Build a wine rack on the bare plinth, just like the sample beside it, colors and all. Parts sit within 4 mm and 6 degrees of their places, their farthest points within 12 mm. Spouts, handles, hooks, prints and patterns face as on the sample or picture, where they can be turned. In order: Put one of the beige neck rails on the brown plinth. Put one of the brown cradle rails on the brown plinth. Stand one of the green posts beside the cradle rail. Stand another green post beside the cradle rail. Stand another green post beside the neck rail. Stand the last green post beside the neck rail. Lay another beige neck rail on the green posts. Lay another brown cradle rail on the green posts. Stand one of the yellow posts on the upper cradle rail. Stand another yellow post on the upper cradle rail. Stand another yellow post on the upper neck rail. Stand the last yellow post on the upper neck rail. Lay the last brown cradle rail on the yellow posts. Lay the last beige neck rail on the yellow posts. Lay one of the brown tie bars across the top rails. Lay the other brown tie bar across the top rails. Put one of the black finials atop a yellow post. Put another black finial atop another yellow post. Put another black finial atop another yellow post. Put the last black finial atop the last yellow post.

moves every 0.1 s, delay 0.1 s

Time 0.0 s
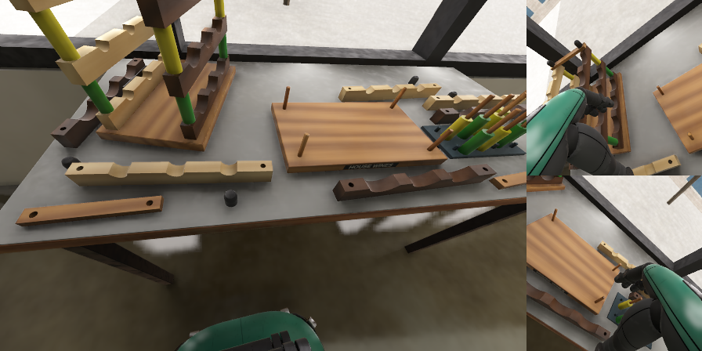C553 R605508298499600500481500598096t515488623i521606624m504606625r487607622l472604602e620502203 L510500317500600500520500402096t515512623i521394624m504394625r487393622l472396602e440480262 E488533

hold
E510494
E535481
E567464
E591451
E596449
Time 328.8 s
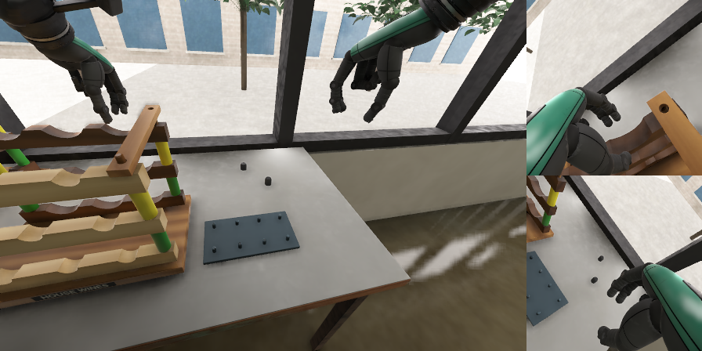C536 R544524334501600500440500580041t514519625i524575625m506574625r490540566l479539560e617515269 L426536352500600496521496402044t515483625i523424625m506424625r490460566l479460559e397510254 E488522

L500520500502499500500
L500519499
L500516499502500500500
L500513499
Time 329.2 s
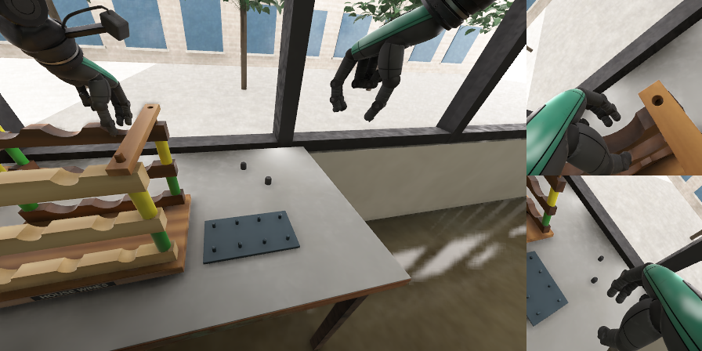C536 R544523334501600500440500580041t514519625i524575625m506574625r490540566l479539560e617515269 L426544352500600497522497403044t515483625i523424625m506424625r490460566l479460559e395512253 E488522

L500507500
hold
hold
hold
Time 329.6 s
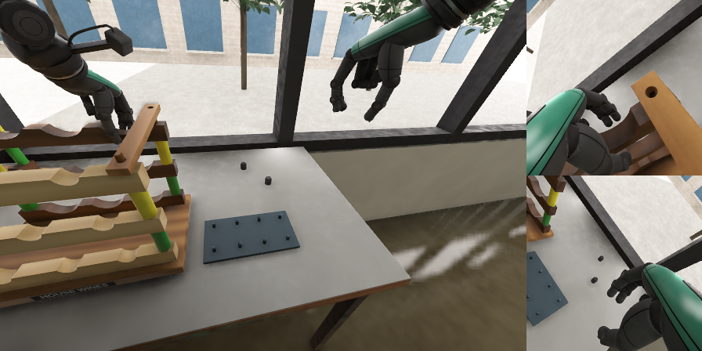C536 R544523334501600500440500580041t514519625i524575625m506574625r490540566l479539560e617515269 L426547352500600498522498402044t515483625i523424625m506424625r490460566l479460559e394514253 E488522

Lt500494500i500504500m500505500
hold
Lt500495500i500504500m500505500
Lt500495500i500504500m500505500
Lt500495500i500504500m500505500
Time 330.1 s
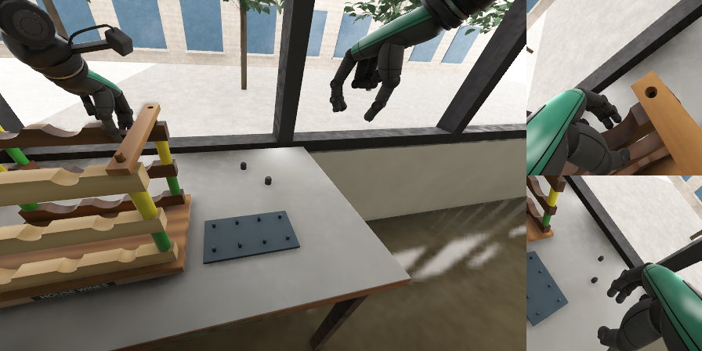C536 R544523334501600500440500580041t514519625i524575625m506574625r490540566l479539560e617515269 L426547352500600498522498402034t515477625i523428625m506429625r490460566l479460559e394514253 E488522

Lt500495500i500504500m500505500
Lt500495499i500504500m500505500
Lt500500499i500504501m501500500
Li500504500
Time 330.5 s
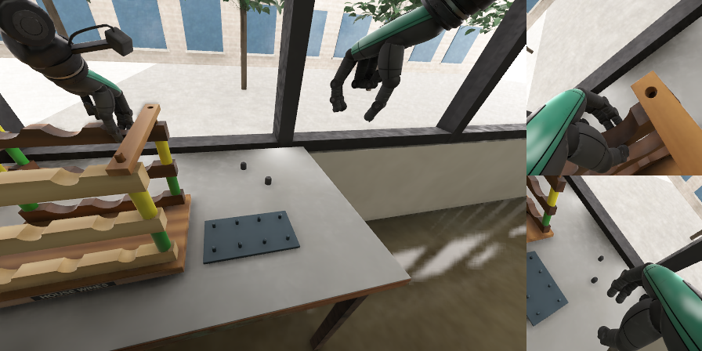C536 R544523334501600500440500580041t514519625i524575625m506574625r490540566l479539560e617515269 L426547352500600498522498402026t515473625i523432625m506433626r490460566l479460559e394514253 E488522

Lt501491498i500502499m500504498
Lt502477494i499507497m499511496r500500498l500500498
Lt504466487i498513495m499516493r500500497
Lt504466486i498516495m499518493l500500497
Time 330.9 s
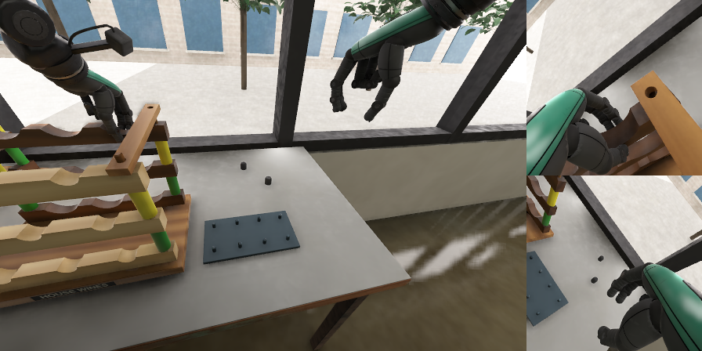C536 R544523334501600500440500580041t514519625i524575625m506574625r490540566l479539560e617515269 L426547352500600498522498402023t515472624i524434625m507434625r490460565l479460559e394514253 E488522

Lr500500497
Lr500500497l501499498
Lr500500497l501499498
L500500500m499518492r500500497l500499498
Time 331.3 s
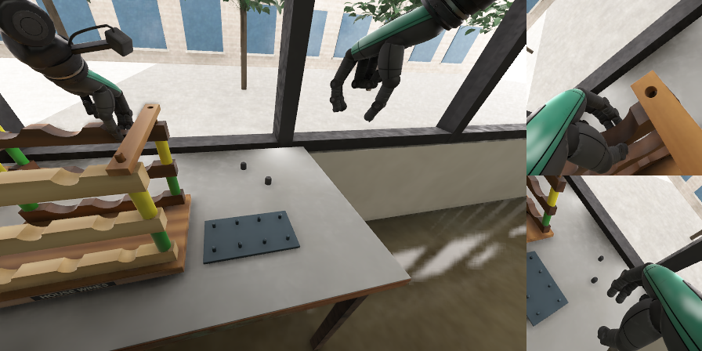C536 R544523334501600500440500580041t514519625i524575625m506574625r490540566l479539560e617515269 L426547352500600498522498402022t515471624i524434625m507434625r490460561l479460555e394514253 E488522

hold
Lr500499497l500500498
hold
Ll500499498
L500500499r499499499
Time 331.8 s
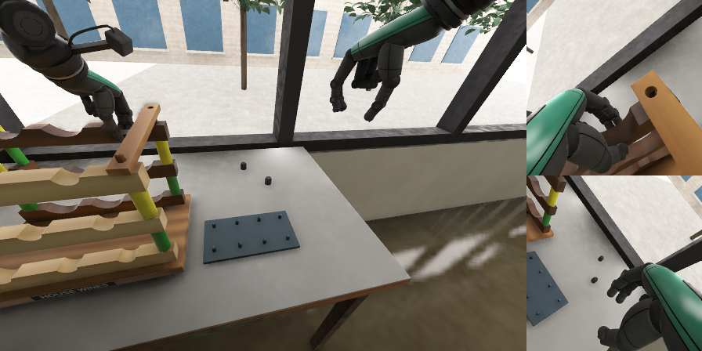C536 R544523334501600500440500580041t514519625i524575625m506574625r490540566l479539560e617515269 L426547352500600498522498402022t515471624i524434625m507434625r490459557l479459552e394514253 E488522

L501500497
L501500495
L502501495r500499499
L502501496
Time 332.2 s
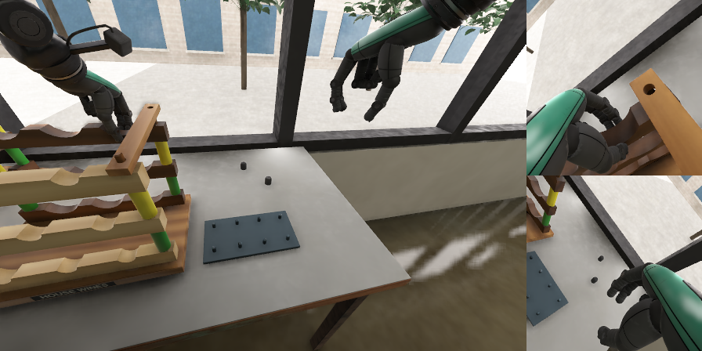C536 R544523334501600500440500580041t514519625i524575625m506574625r490540566l479539560e617515269 L426547351500600498522498402022t515471624i524434625m507434625r490458556l478458551e394514252 E488522

hold
hold
hold
L501501497
L502501495
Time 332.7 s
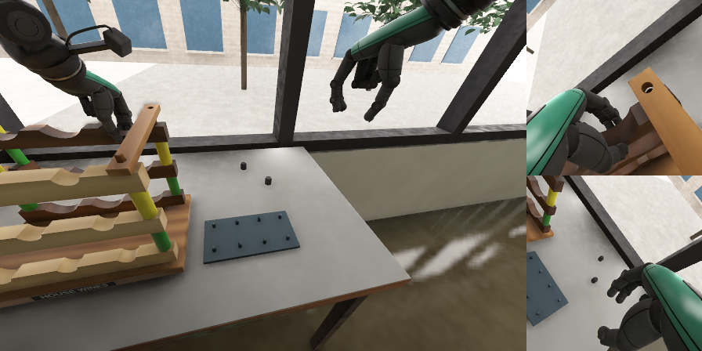C536 R544523334501600500440500580041t514519625i524575625m506574625r490540566l479539560e617515269 L427547350500600498522498402022t515471624i524434625m507434625r490457556l478458551e393514251 E488522

L503501494
L503501495
L503501496499500500500
hold
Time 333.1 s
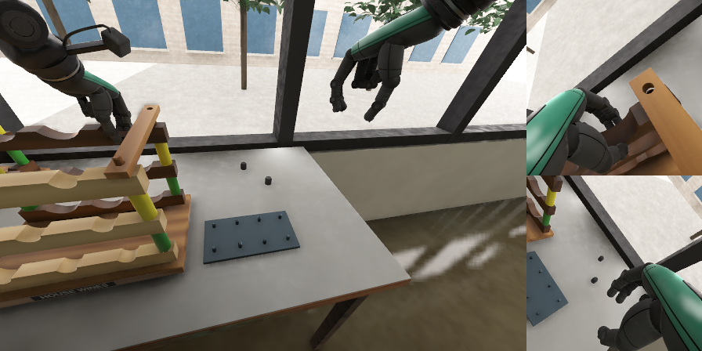C536 R544523334501600500440500580041t514519625i524575625m506574625r490540566l479539560e617515268 L427547349500600499522499402022t515470624i524434625m507434625r490457556l478458551e393514250 E488522

hold
hold
L502501499
L501501501
L500501502
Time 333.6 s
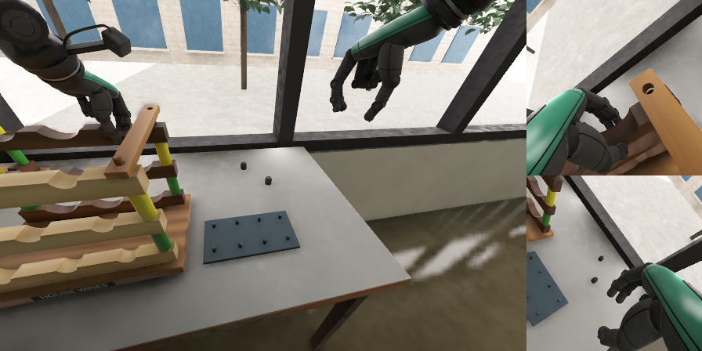C536 R544523334501600500440500580041t514519625i524575625m506574625r490540566l479539560e617515269 L427547349500600498522499402022t515471624i524434625m507434625r490457556l478458551e393514251 E488522

L499501502
hold
L500501501
hold
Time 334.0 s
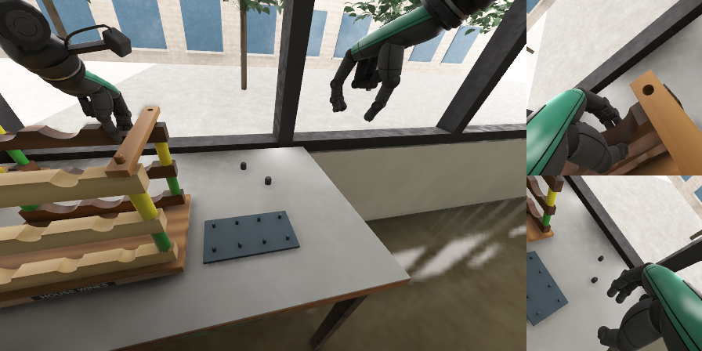C536 R544523334501600500440500580041t514519625i524575625m506574625r490540566l479539560e617515269 L427547350500600498522498402022t515471624i524434625m507434625r490457556l478458551e393514251 E488522

hold
L499502502
L499502505e503496502
L499502506e503497502
L499502505
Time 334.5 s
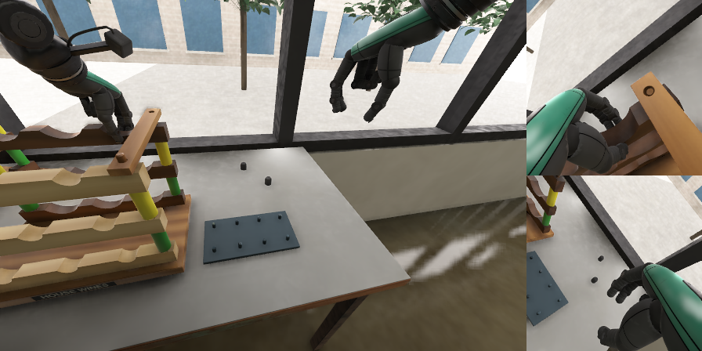C536 R544524334501600500440500580041t514519625i524575625m506574625r490540566l479539560e617515269 L426548351500600498522498402022t515471624i524434625m507434625r490457556l478458551e393514252 E488522

L499502503
hold
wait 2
L500501500t501483495i499508498m499509497
Lt500501500i500501500m500501500
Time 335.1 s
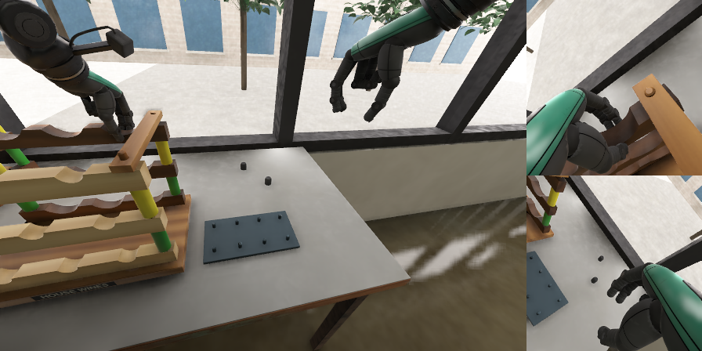C536 R544523334501600500440500580041t514519625i524575625m506574625r490540566l479539560e617515269 L426547352500600498522498402022t515471624i524434625m507434625r490457556l478458551e394514253 E488522

L500500500i500499500m500499500
Lt500501500i500498500m500498500
L500500500t500501500i500498500m500498500
L500499500t500502500i500497500m500497500
L499495500t500509500i500492500m500492500r500500503l500502502
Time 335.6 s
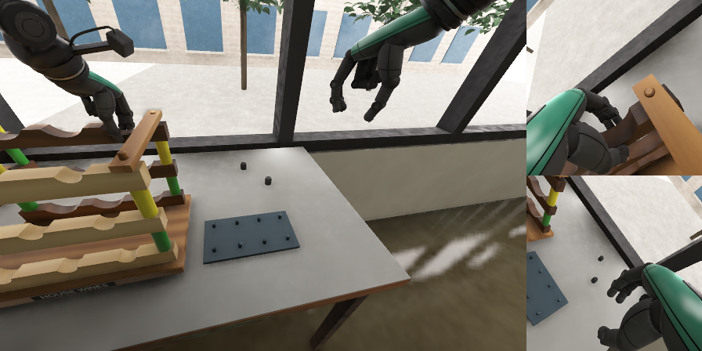C536 R544523334501600500440500580041t514519625i524575625m506574625r490540566l479539560e617515269 L426548352500600498522498402027t515474624i524432625m507432625r490457556l478458551e394514253 E488522

L500489500t500513500i500487500m500488500r500501504l501502503
L500478500i500491500m499491500r500502507l501502506
L501468500t500505500i500496500
L506464500r500500504l500501503
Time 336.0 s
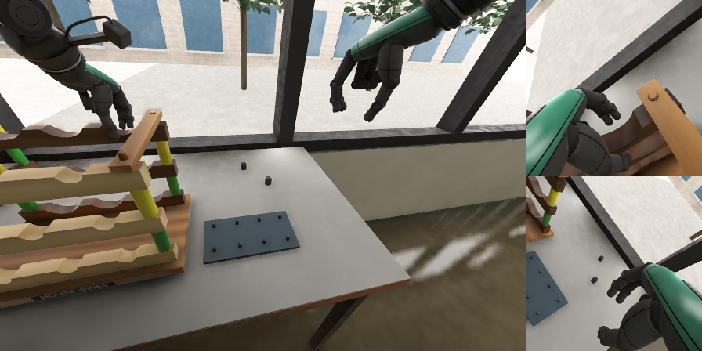C536 R544523334501600500440500580041t514519625i524575625m506574625r490540566l479539560e617515269 L426543352500600498522498402050t515485624i524420625m507421625r490459560l479460555e395512253 E488522

L514468500r500500502l500500502
L526480501r500500502l500500502e515486508
L536492502501500501500
L538500502r500500501
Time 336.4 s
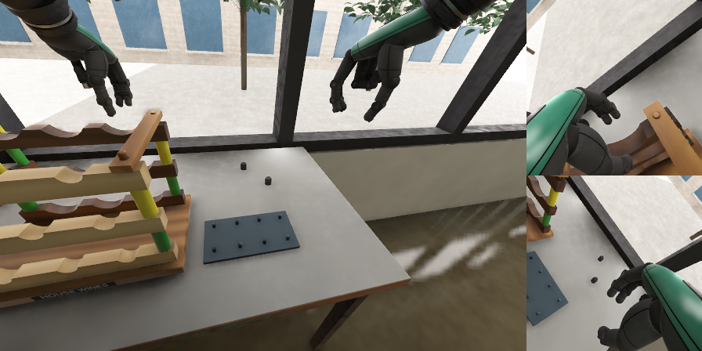C536 R544523334501600500440500580041t514519625i524575625m506574625r490540566l479539560e617515269 L431531352500600498522498402052t515487624i524420625m506420625r490459565l479461559e400507255 E488522

L533503502
L520509501
L508514500
L501515500
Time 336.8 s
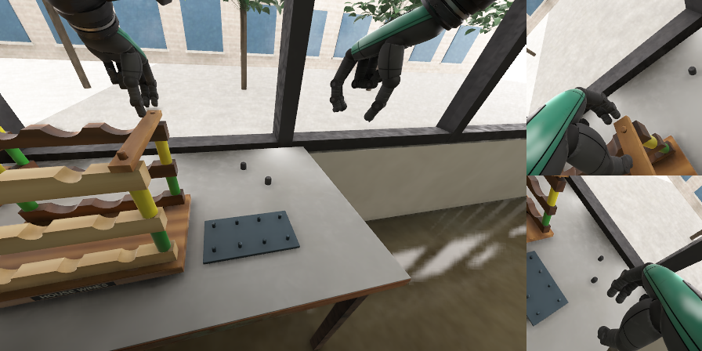C536 R544523334501600500440500580041t514519625i524575625m506574625r490540566l479539560e617515269 L444532353499600499522499402052t515487624i524420625m506420625r490459565l478461559e405505259 E488522

L499513500500500501500
L500511500500500501500
L499512501
L499513502
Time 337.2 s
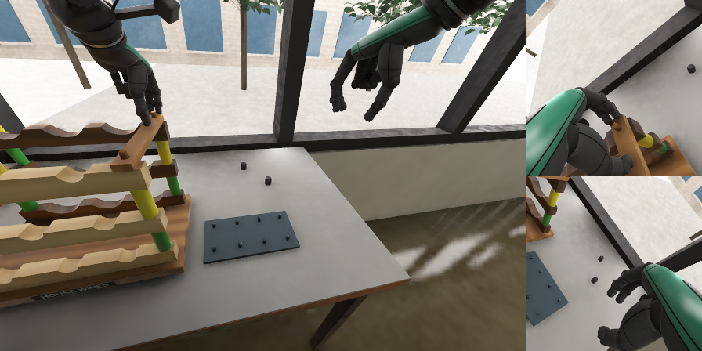C536 R544523334500600500440500580041t514519625i524575625m506574625r490540566l479539560e617515269 L445536353499600499522499402052t515487624i524420625m506420625r490459565l478461559e404507260 E488522

hold
hold
L499507501e499498498
L500501500500500500500
